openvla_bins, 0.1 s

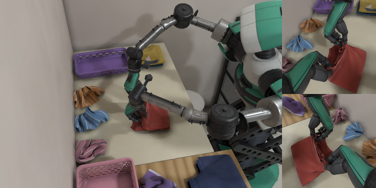R 3 13 1331, 49 61 61, -68 71 -17, 0, tips 15 36 126, 20 53 126, 4 51 126, -13 47 122, -28 49 109. L 10 96 1245, 48 61 63, 75 9 -66, 0, tips 16 -40 123, 21 -56 125, 4 -55 125, -13 -51 121, -27 -53 109. Base. Camera 1772, 0 -72 -69

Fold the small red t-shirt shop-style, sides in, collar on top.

125 132 131 128 131 125 0 128 128 128 128 128 128 128 128 128 128 128 128 128 128 128 125 131 131 128 130 124 0 128 128 128 128 128 128 128 128 128 128 128 128 128 128 128 128 128 128
